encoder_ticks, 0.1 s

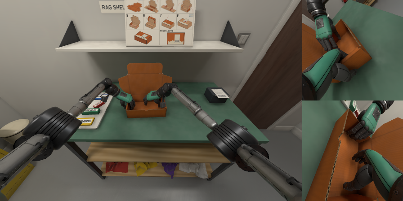R joints 64 7 -47 50 61 -56 -58, 671 -10 845, 29 -6 -95, 27 96 2, 80, tips 15 0 124, 21 94 125, 4 95 125, -12 95 122, -27 95 107. L joints 72 14 -44 28 82 -80 -90, 638 155 837, 7 -1 -100, -1 100 -1, 3, tips 16 -41 122, 21 -59 124, 4 -59 124, -12 -59 120, -28 -59 109. Torso joints 257. Base. Head 0 33. Camera 138 0 1321, 77 0 -63, 0 -100 0
2774,2133,1519,2613,2747,1406,1388,80,15,0,124,21,94,125,4,95,125,-12,95,122,-27,95,107,2866,2210,1551,2370,2984,1140,1025,3,16,-41,122,21,-59,124,4,-59,124,-12,-59,120,-28,-59,109,257,0,0,2048,2048,2422

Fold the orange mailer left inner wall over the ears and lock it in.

2808,2099,1536,2524,2792,1367,1339,79,15,0,124,20,93,125,4,95,125,-12,95,122,-28,96,107,2872,2204,1549,2352,2980,1147,1017,0,17,-71,106,20,-44,118,4,-50,120,-12,-55,118,-27,-57,109,257,0,0,2048,2048,2422
